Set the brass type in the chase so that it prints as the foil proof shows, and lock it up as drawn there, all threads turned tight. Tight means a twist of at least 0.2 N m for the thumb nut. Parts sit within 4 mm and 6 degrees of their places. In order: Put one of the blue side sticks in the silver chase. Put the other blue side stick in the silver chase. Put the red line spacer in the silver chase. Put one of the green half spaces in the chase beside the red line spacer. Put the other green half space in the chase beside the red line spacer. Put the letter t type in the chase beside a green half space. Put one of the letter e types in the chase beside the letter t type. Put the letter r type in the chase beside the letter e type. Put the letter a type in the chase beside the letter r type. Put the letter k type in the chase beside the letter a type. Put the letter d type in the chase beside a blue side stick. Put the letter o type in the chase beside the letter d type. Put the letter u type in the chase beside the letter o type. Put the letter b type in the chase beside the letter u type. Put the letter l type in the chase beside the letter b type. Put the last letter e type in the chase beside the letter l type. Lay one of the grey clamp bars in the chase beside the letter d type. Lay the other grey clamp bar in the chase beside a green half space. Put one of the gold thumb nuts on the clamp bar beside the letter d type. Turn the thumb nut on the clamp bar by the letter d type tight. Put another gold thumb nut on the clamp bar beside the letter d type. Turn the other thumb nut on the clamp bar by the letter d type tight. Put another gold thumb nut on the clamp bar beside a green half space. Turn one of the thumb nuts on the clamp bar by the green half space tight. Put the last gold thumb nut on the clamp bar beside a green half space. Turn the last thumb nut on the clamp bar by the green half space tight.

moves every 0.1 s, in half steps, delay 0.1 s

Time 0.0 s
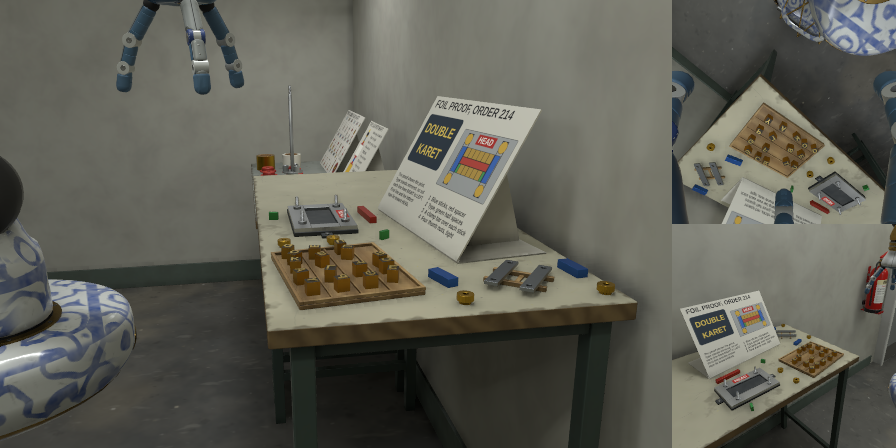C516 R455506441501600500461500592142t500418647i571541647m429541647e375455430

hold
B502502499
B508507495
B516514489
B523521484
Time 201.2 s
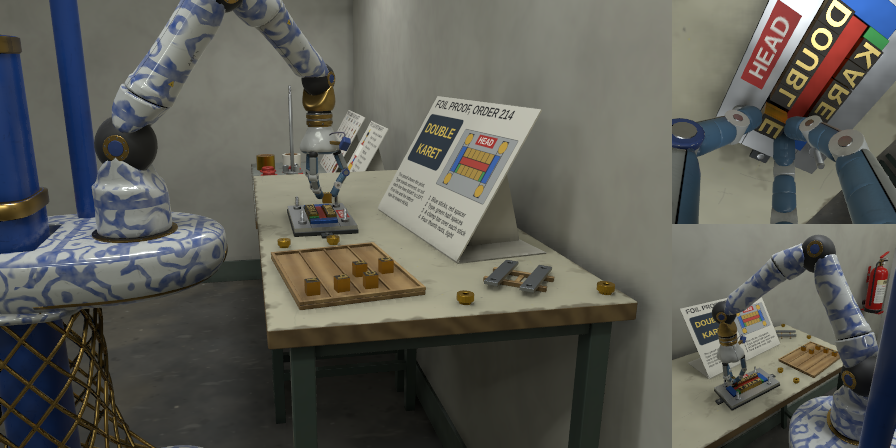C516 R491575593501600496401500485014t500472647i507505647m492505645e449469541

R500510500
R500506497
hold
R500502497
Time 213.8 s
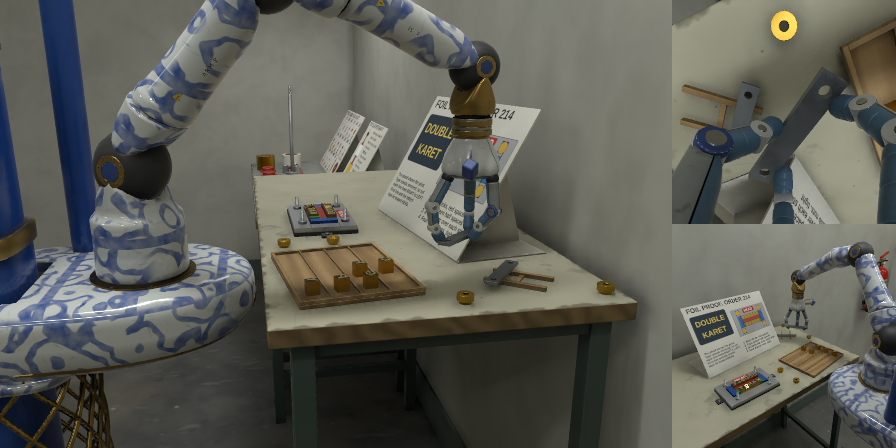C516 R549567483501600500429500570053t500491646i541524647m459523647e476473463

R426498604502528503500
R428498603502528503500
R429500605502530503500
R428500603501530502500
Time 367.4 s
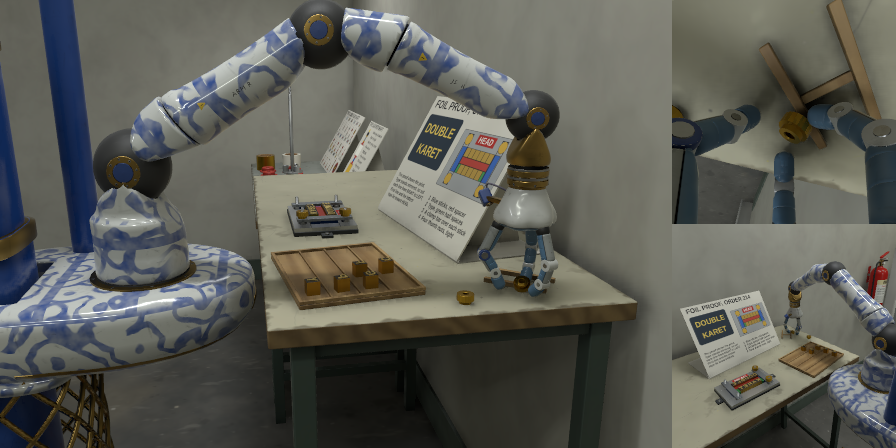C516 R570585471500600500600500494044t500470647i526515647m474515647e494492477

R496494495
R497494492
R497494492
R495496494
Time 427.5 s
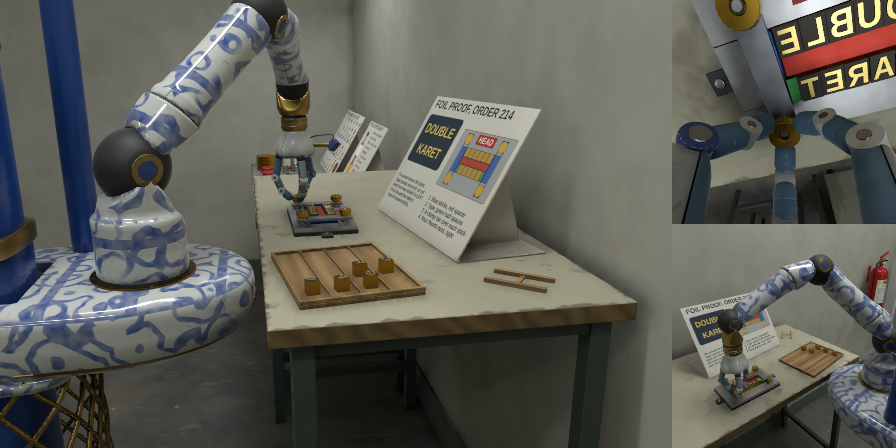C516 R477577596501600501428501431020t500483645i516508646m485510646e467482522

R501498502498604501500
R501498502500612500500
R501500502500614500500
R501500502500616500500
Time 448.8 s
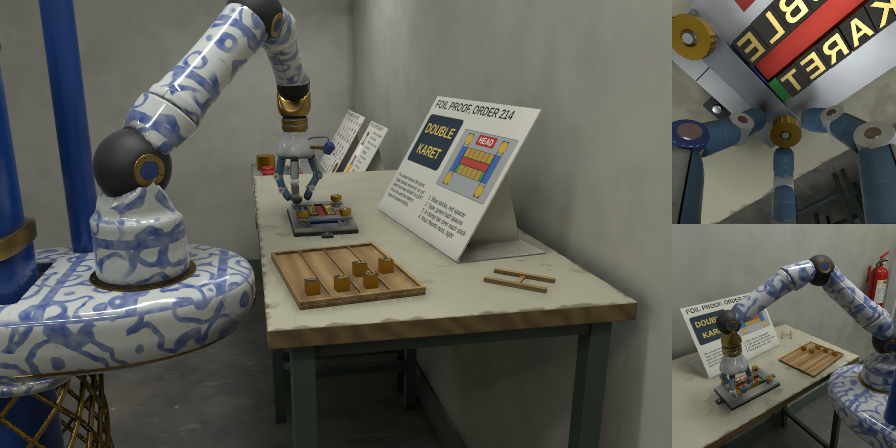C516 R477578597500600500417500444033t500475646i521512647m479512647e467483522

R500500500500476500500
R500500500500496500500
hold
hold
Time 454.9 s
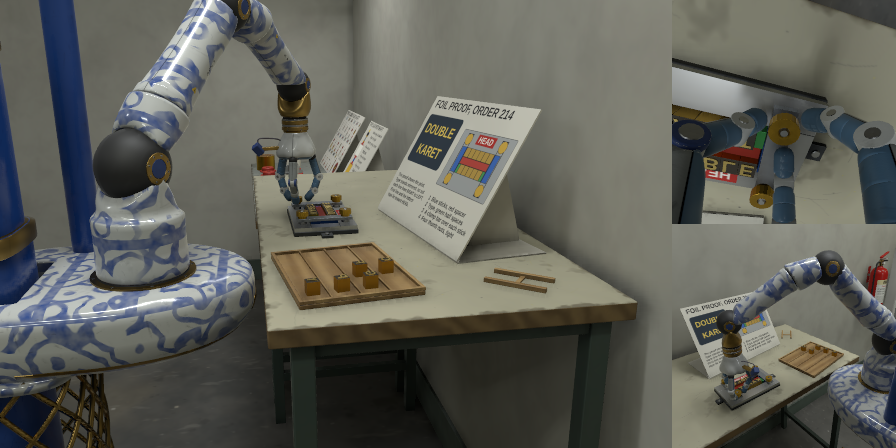C516 R477578597500600500492500600033t500476647i521512647m479512646e453479528

R500500500500384500500
R499498498500386500500e520504493
R500498500500386500500
R500500500500386500500
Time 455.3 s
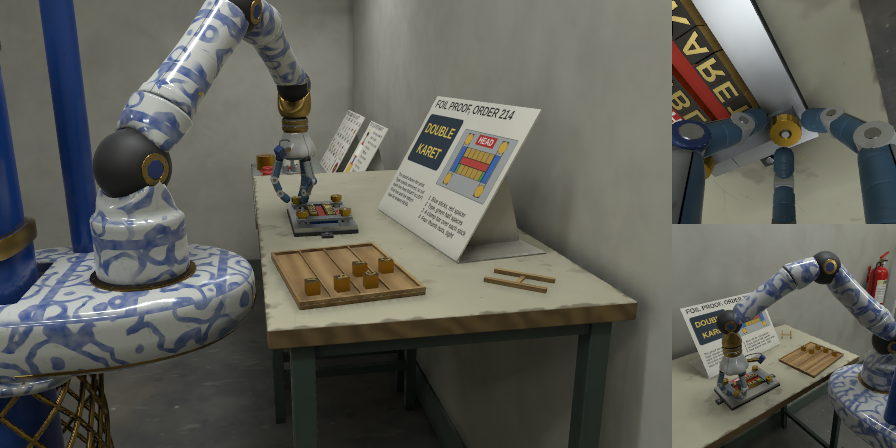C516 R477578596500600500427500569033t500476647i521512647m479512646e457479526

R500500500500388500500
R500500500500386500500
R500500500500386500500
R502500499500388500500
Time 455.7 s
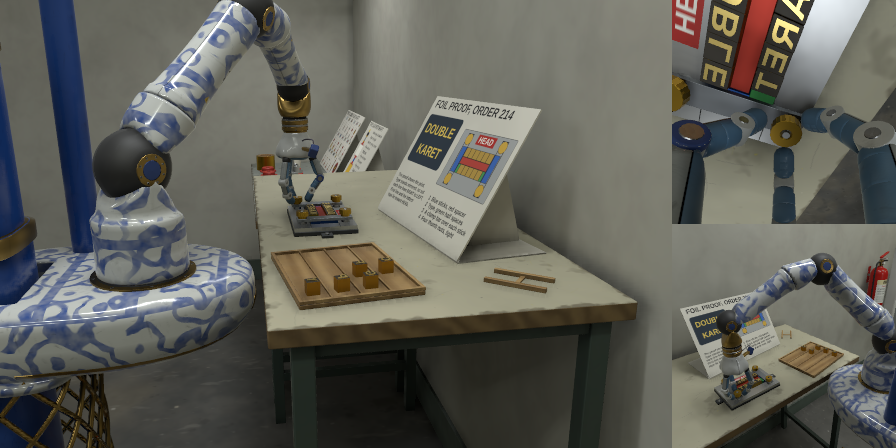C516 R477578597500600500402500482033t500476647i521512647m479512646e464482523

R500500500500386500500
R500500500500392500500
R499498498500434500500
hold
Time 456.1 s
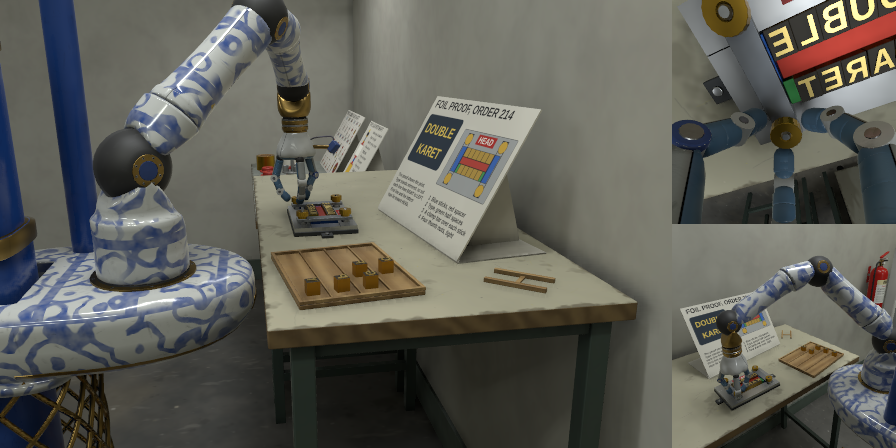C516 R477578597500600500437500423033t500476647i521512647m479512646e468484522

R500500500500496500500
hold
hold
R499498498500506500500t500503500i497498500m502499500
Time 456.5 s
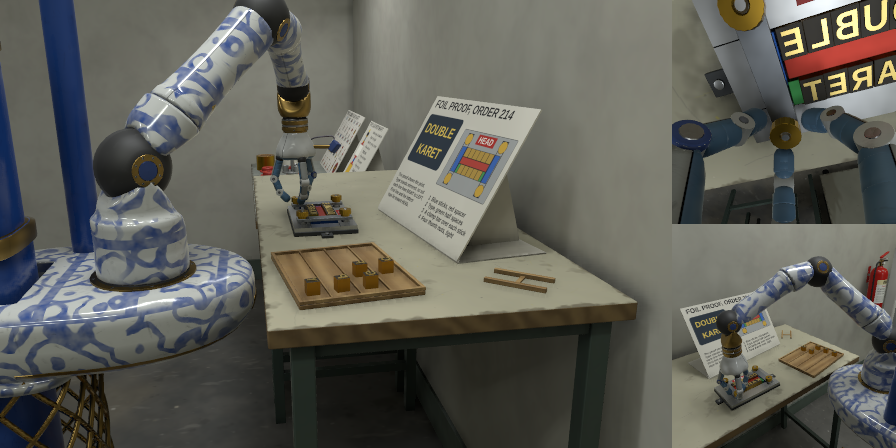C516 R477578597500600500438500421033t500476647i521512647m479512646e469484522

R499498498500510500500t500505500i495497500m504498500
R500500500500516500500t500505500
R500500500500526500500t500505500i495497500m504498500
R500498500500544500500t500505500i495497500m504498500
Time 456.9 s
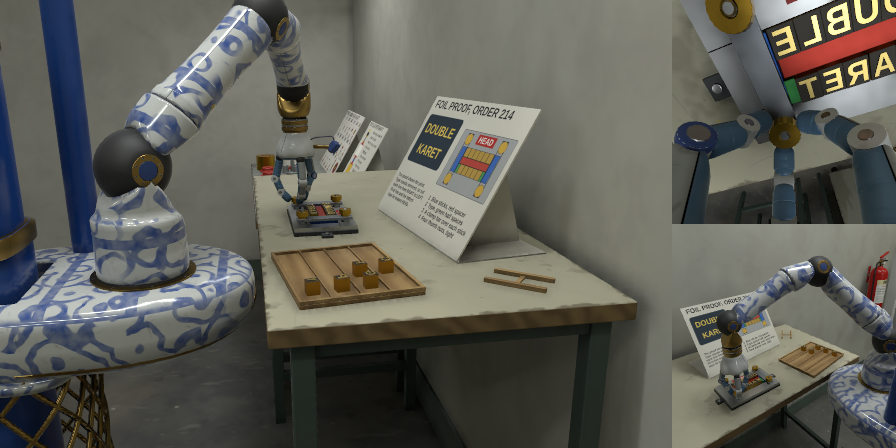C516 R477578596500600500431500427024t500481647i517510647m482511647e468484522

R500500500500562500500t500506500i499499500m504497500
R500500500500584500500t500505498i492496496m506496497
R500500500500604500500t500513492i480490488m517488489
R500500500500612500500t500521487i470485479m526483481
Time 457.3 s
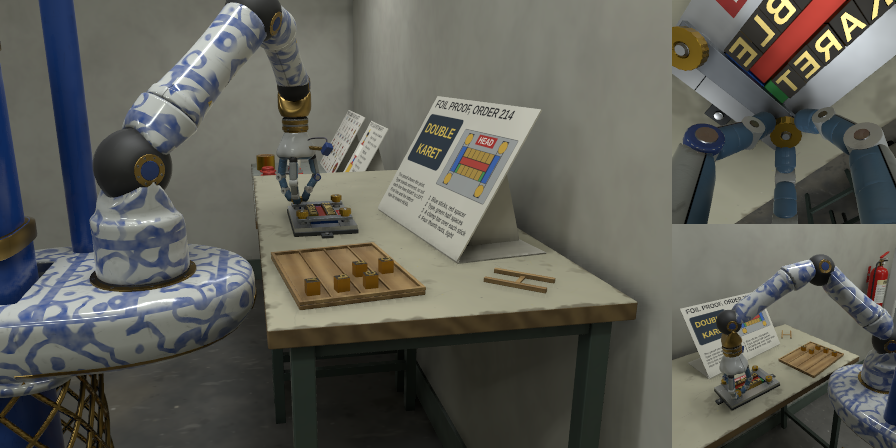C516 R477578596500600500402500481019t500484647i516508647m484511647e464482523

R500498500500614500500t500523486i468485477m528482479
R500498500500614500500t500522487
R500498503499612498500i468487478m527481480
R500496503499614498500
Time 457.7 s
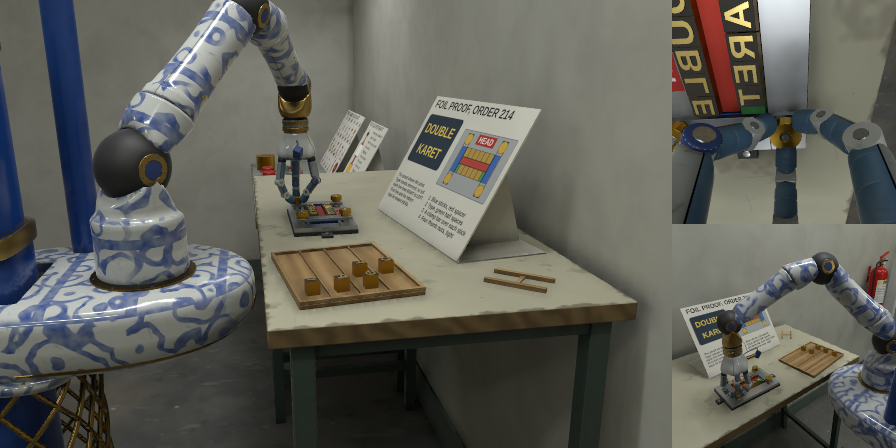C516 R477578596500600500419500559018t500485646i516506646m485511646e459480525

R500496503502616499500i468488478m526481480
R502496503502614499500
R502496503500614500500e468496514
R502496503500614500500i466491478m524479480
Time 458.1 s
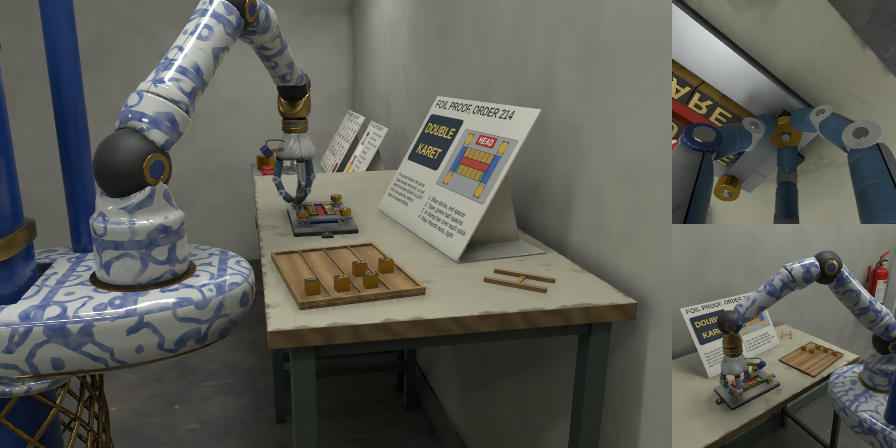C516 R477578596500600500479500598018t500485646i517504646m487511646e454479527

R502496503500614497500
R502496503500614497500i464494478m522478481
R502496503500608500500
R502496503500582500500
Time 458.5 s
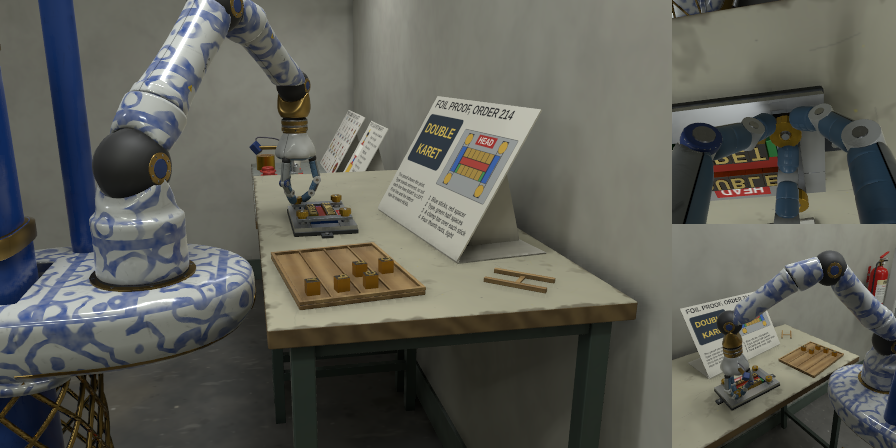C516 R477578596500600500565500576018t500484646i517503646m487512645e447478530

R504496502502556499500i464496478m522476481
R500500500500500500500
Rt501522487i463499478m521473480
hold
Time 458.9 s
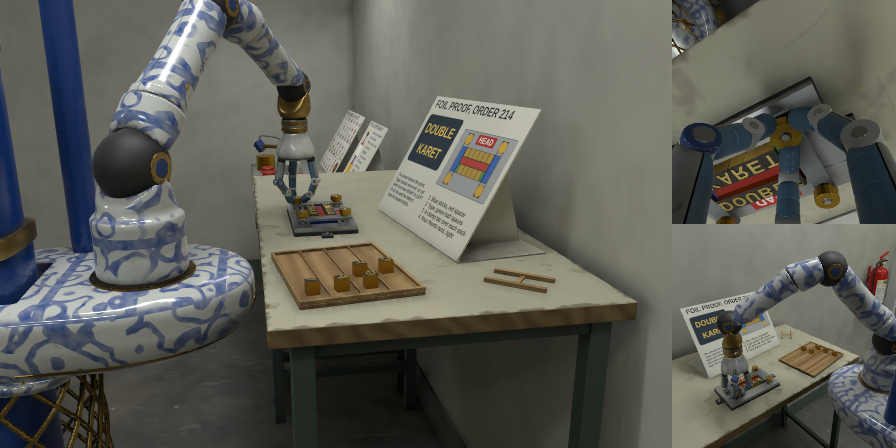C516 R477578596499600500574501567018t500485646i516504646m487512646e446479530

hold
hold
R502500499500500500500t501521488i465497479m522475480
R502500499500496500500t500510495i481498492m512489493
R502498499502490499500t500499500i500500501m501500500
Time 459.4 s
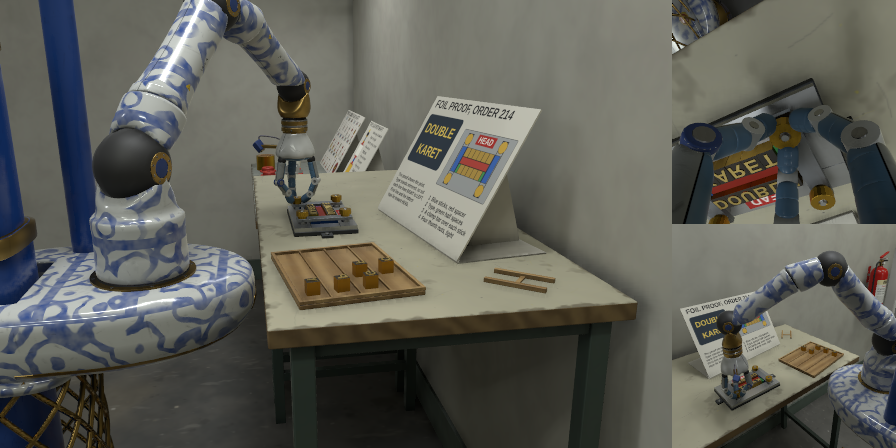C516 R476578596499600500574501568018t500485646i516504646m486512646e446478530

R502498499502488499500i501500500m499500500
R502500499500486500500t500499500i501501500m499501500
R500500500500488500500t500499500i500501499m498501500
R500496500500490500500t500497500i501502499m497501500
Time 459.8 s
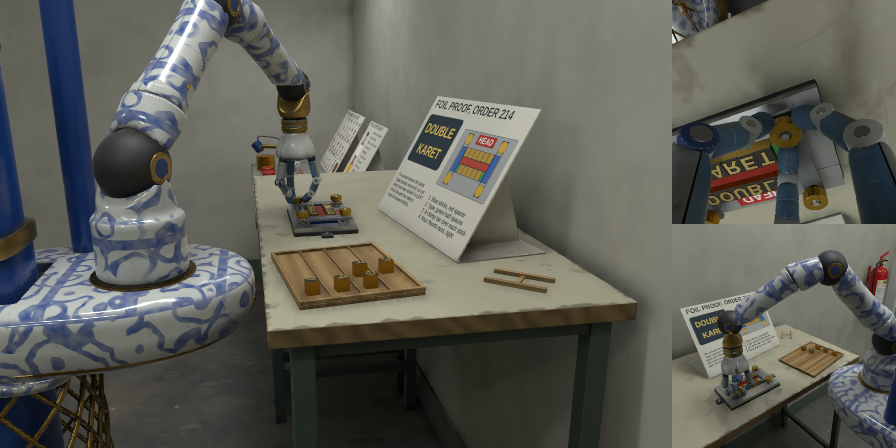C516 R477578596500600500567500574023t500482646i519505647m485513646e447478530

R502482499t500490500i507508499m491503500
R502466499t500485500i513513499m487505500
R500440500t500482500i515513500m483506500
R500418500500504500500t500482500i515511500m483508500
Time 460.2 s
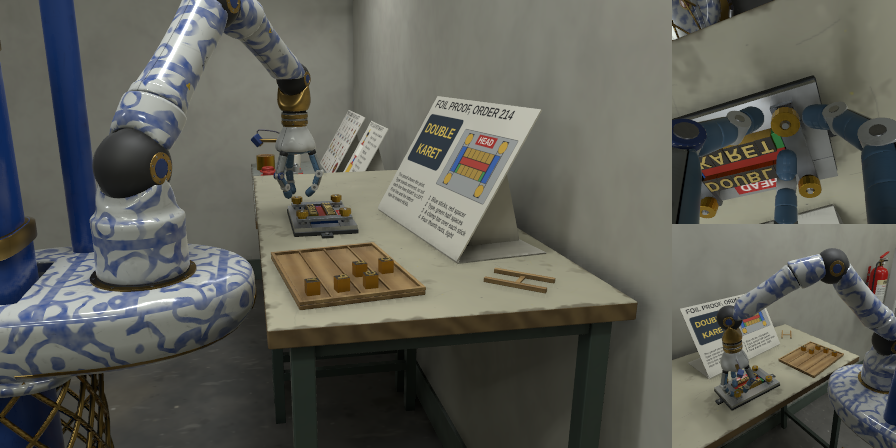C516 R477571596500600500565500576049t500468646i529516646m473518646e446476527

R498400497500508500500i510507501m488505500
R495396486497512500500
R484416462497514500500
R473442438498512501500
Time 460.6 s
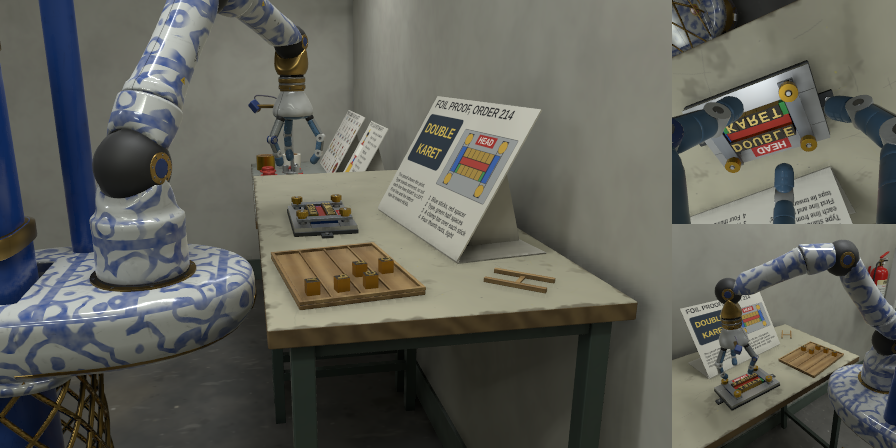C516 R475551593500600500570500571073t500456646i539522647m461522646e443469520

R468468429500510500500
R473488435498508501500
R479500453498504501500
R487502470498502501500
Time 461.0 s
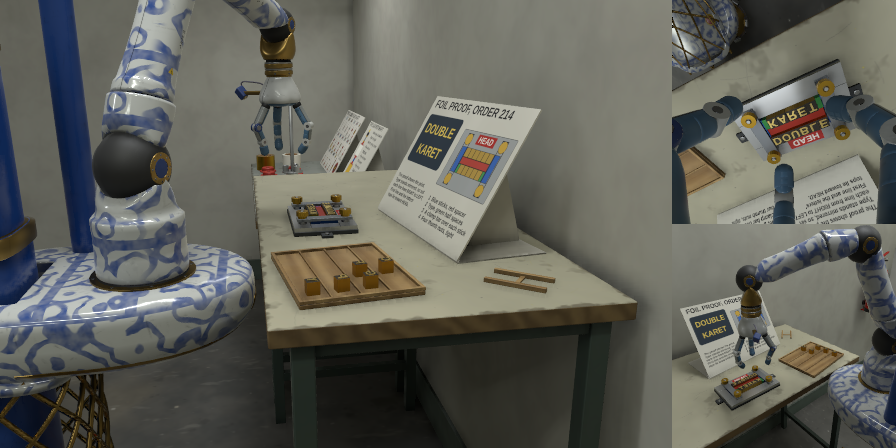C516 R470547580500600501574499567074t500455646i539522647m461522646e437462508

R493500485
hold
hold
hold
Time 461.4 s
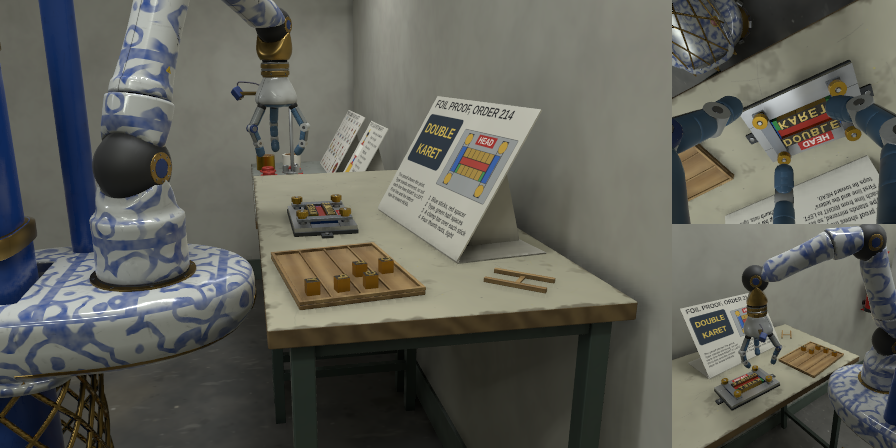C516 R469547578500600500574500567074t500455646i539522647m461523646e437461506

hold
hold
hold
hold
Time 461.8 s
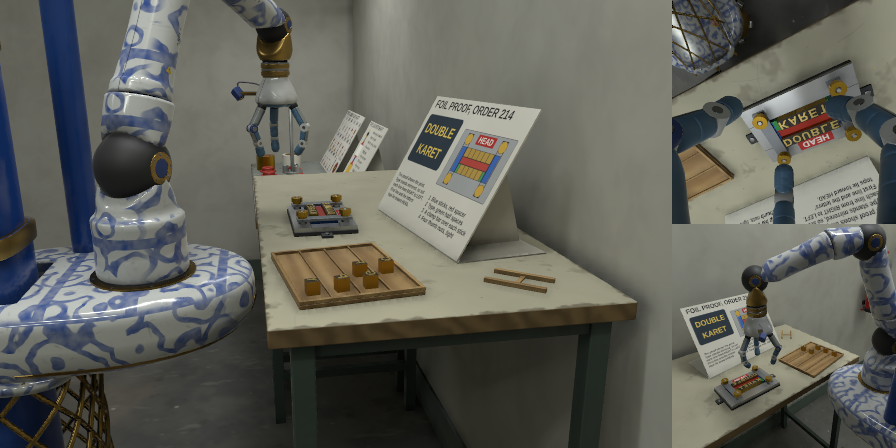C516 R469547578500600500574500567074t500455646i539522647m461523646e437461507

hold
hold
hold
hold
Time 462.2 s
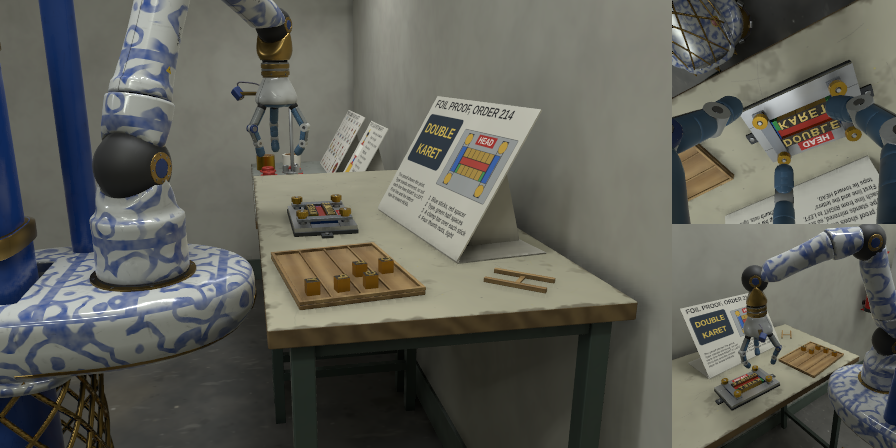C516 R469547578500600500574500567074t500455646i539522647m461523646e437461507

done
